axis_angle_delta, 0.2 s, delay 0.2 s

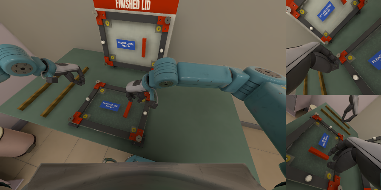R 405 33 113, 0 -1 -100, 45 89 -1, 17, tips 14 33 123, 27 65 128, 4 63 127. L 493 319 135, -1 0 -100, -95 31 1, 0, tips 16 -42 124, 23 -52 125, 7 -50 125. Base. Head 0 55. Camera 161 0 500, 57 0 -82, 0 -100 0

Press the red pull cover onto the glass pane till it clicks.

right position: 1.4 -5.7 3.6; rotation: -0.13 -0.01 -0.99 9.3; gripper: 5.3; thumb: 0.0 -1.9 0.0; index: -0.1 1.5 -0.1; middle: 0.1 1.8 0.0
left position: 0.0 0.0 0.0; gripper: 0.0; thumb: 0.0 -0.3 -0.1; index: 0.0 0.1 0.0; middle: 0.0 0.1 0.0
base: 0.0 0.0 0.0
head: 0.1 0.0
